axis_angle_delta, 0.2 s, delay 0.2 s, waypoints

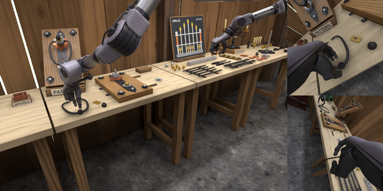R 230 -299 1032, 0 0 -100, 62 78 0, 7, tips 15 31 109, 22 61 110, 5 44 74, -11 40 66, -27 37 60. L 356 587 877, -15 -1 -99, -99 -2 15, 42, tips 15 -18 124, 23 -75 125, 5 -75 126, -11 -40 66, -27 -38 59. Base. Camera -548 732 1323, 77 -46 -43, -52 -85 -3

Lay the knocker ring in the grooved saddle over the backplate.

right position: 0.0 0.0 0.0; gripper: 0.6; thumb: 0.0 0.1 0.0; index: 0.0 0.0 0.0; middle: 0.0 0.0 -0.1; ring: 0.0 0.0 -0.1; little: 0.0 0.0 -0.2
left position: 0.0 0.0 -3.7; rotation: 1.00 -0.03 -0.06 0.6; gripper: 3.9; thumb: 0.0 -0.2 0.0; index: 0.0 0.2 0.0; middle: 0.0 0.2 0.0; ring: 0.0 0.1 0.1; little: 0.0 0.0 0.0
base: 0.0 0.0 0.0
